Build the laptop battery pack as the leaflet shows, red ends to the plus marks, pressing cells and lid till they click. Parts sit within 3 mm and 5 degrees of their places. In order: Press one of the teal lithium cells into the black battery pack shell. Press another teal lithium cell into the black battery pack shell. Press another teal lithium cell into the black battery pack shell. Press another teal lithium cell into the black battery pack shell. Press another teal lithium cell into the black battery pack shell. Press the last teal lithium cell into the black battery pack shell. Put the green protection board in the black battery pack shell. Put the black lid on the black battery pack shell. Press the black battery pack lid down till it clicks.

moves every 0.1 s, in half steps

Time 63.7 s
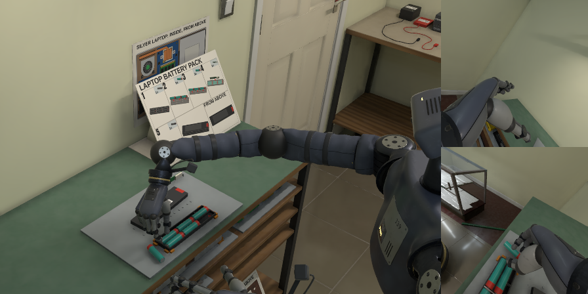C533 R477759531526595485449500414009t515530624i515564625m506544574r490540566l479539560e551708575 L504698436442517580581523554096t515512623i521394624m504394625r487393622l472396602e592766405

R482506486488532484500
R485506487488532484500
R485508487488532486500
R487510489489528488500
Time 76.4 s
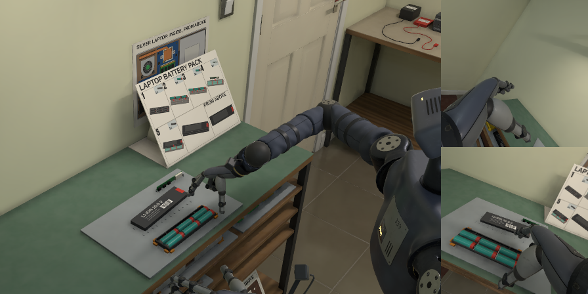C533 R506757567478594472421500561096t515488623i524606624m506607625r490540566l479539559e597707618 L504698436442517580581523554096t515512623i521394624m504394625r487393622l472396602e592766405

R478494545507500494500t500516501i500489501m500489500e496484501
R468494561510500491500t500516501i500489501m500488500e492484500
R463496575514502490500t500513500i500488500m500488500
R460500580514500490500t500513500i500489500m500488500
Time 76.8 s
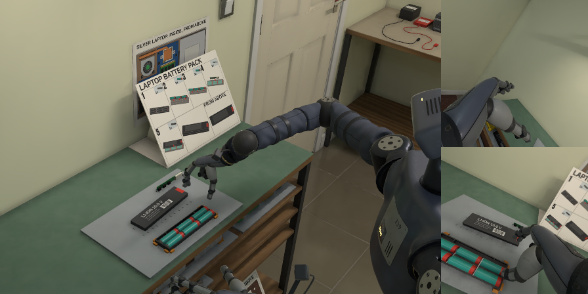C533 R499756581484597480421500562071t515506624i524592625m506592625r490540566l479539559e596705618 L504698436442517580581523554096t515512623i521394624m504394625r487393622l472396602e591766405

R459502584514500490500t500515500i500488500m500488500
R459504584514500488500t500515500i500488500m500488500
R458504582516500488500t500512500i500488500m500488500
R458506582516500490500t500509500i500488500m500488500
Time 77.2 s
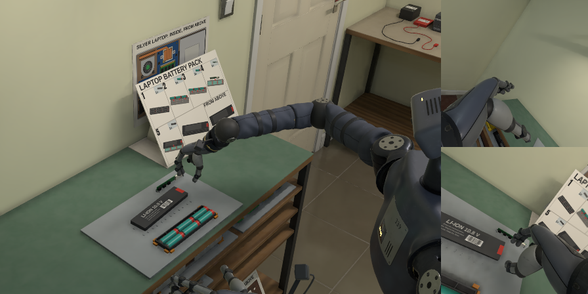C533 R490757600493599490421501561038t515523624i524576626m506576625r490540566l479539559e591705616 L504698436442517580581523554096t515512623i521394624m504394625r487393622l472396602e591766405

R459510578514500490500t500508500i500488500m500488500
R464512573513502493500t500502500i500494500m500493500
R471514557511502495500t500503500i500494500m500495500
R479516542509500496500i500498499m500499499
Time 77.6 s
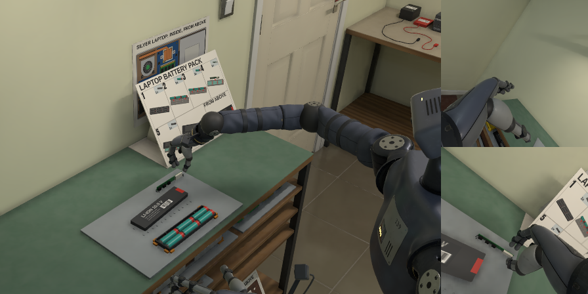C533 R483760614499600498421500562023t515528624i524566626m506567625r490540566l479539559e584707613 L504698436442517580581523554096t515512623i521394624m504394625r487393622l472396602e591766405

R487514524t500507498i499496499m500497499r500500499l500500499
R494508510t500501500i500499500m500499500r500500501l501500500
R499504502t501505499i500497500m500497500r500500499l500500499
Rt501509498i500494499m500495499r500500497l500500497
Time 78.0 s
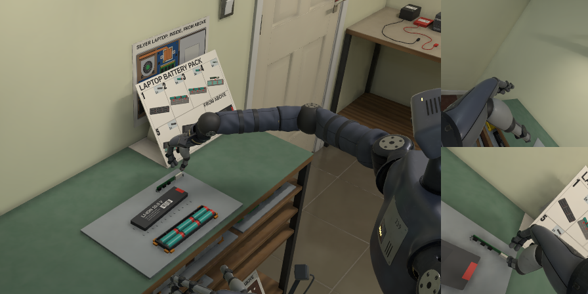C533 R482762617500600500421500561016t515533624i524563625m506564625r490540565l479539559e582708611 L504698436442517580581523554096t515512623i521394624m504394625r487393622l472396602e591766405

Rt500498500i500501500m500499500r500500501l500500501
Rm500501501r500500502
Rt499493502r500500502l500500502
R502510500
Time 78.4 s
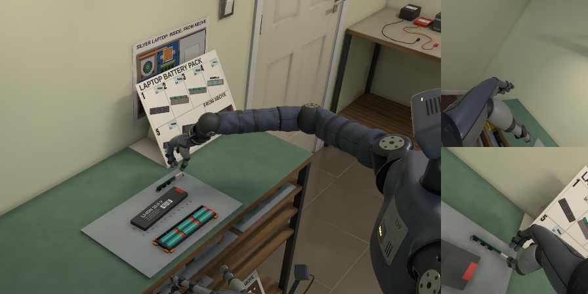C533 R482762617499600500421500562019t515530624i524564625m506564625r490540566l479539560e582708611 L504698436442517580581523554096t515512623i521394624m504394625r487393622l472396602e591766405

R502520500
R500528500
R500528500e495504497
R500524498e495500497
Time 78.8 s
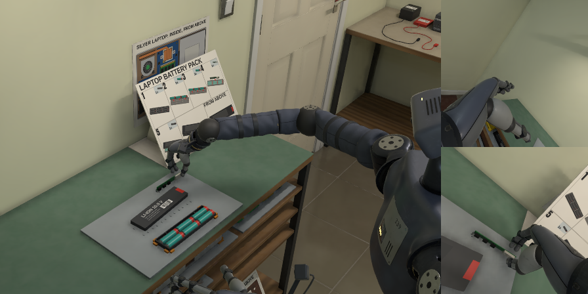C533 R482768617500600500421500562020t515529625i524565625m506564625r490540566l478539559e582709611 L504698436442517580581523554096t515512623i521394624m504394625r487393622l472396602e591766405

R500516498500502500500t500503500i500498500m500497500
R500510498t500504499i500499500m500498499
R500506500t501509498i500497500m500496499r500501498l501500499
Rt500501500i500499500m500499500r500501500l501500500
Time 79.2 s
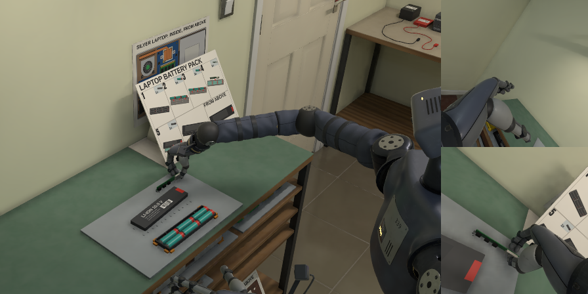C533 R482770616500600500422500562011t515535624i524563625m506561625r490540565l479539559e581709610 L504698436442517580581523554096t515512623i521394624m504394625r487393622l472396602e592766405

Rt500504499i500498499m500498499r500500499
Rt500498501i500499500m500499500r500500501l500500501
Rt500502501i500497501m500496501
Rt500502501m500497501
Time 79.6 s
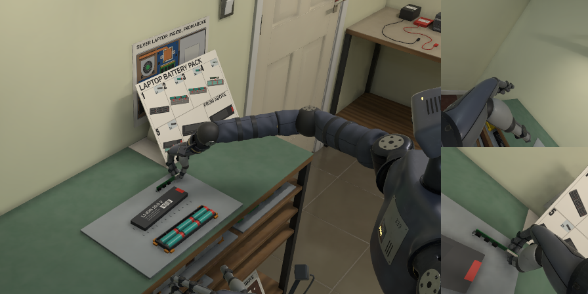C533 R482770616500600500422500562009t515536625i524560626m506558625r490540566l479539560e581709610 L504698436442517580581523554096t515512623i521394624m504394625r487393622l472396602e592766405

Rt500504500i500495500m500495500
Rt500506500i500493500m500494500
Rt500501500m500499500
Ri500495499
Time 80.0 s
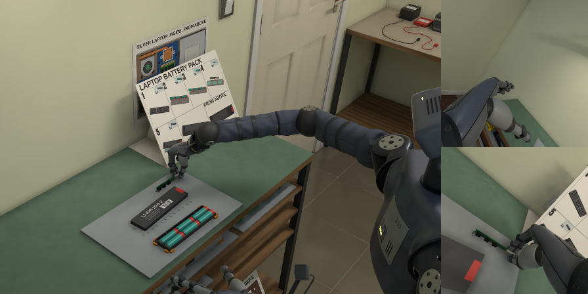C533 R482770616500600500422500562005t515536626i524555626m506556626r490540566l479539560e581709610 L504698436442517580581523554096t515512623i521394624m504394625r487393622l472396602e592766405

Rt500509497i499497498m500496498l500500499
Rt501516495i499495498m500493497r500500497l500500497
Rt502519493i498494497m500492496
Ri498493497m499492496r500500497l501500497
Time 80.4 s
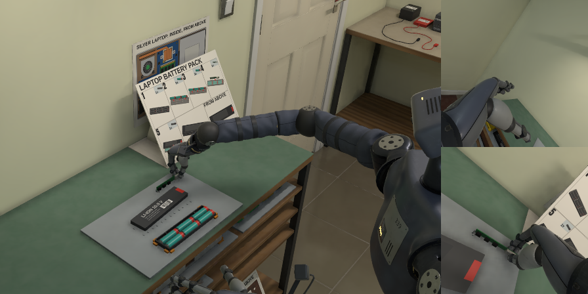C533 R482770616500600500422500562002t515538625i524555626m507555626r490540563l479539557e581709610 L504698436442517580581523554096t515512623i521394624m504394625r487393622l472396602e592766405

Ri498492497r500500497l501501498
R500486500t501516494r500500497l501501498
R501470498r500500497l500500498
R504456476502500500500
